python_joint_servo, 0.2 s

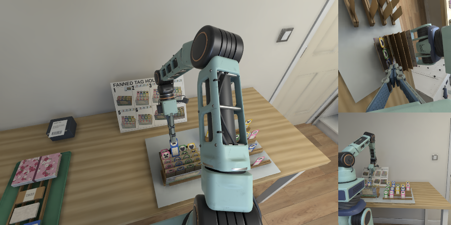R joints 18 51 24 89 -17 80 -78, 422 -19 169, -58 0 -82, -82 1 58, 0. Torso joints 443. Base. Head -15 45. Camera -1 114 782, 68 -18 -71, -26 -97 0
arm.servo_j([0.321, 0.892, 0.421, 1.551, -0.292, 1.398, -1.358])
arm.gripper.move(0.000)
torso.move(0.443)
base.move(0.000, 0.000, 0.000)
head.move(-0.263, 0.787)

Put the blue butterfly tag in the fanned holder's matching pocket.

arm.servo_j([0.326, 0.898, 0.415, 1.604, -0.301, 1.338, -1.350])
head.move(-0.261, 0.786)
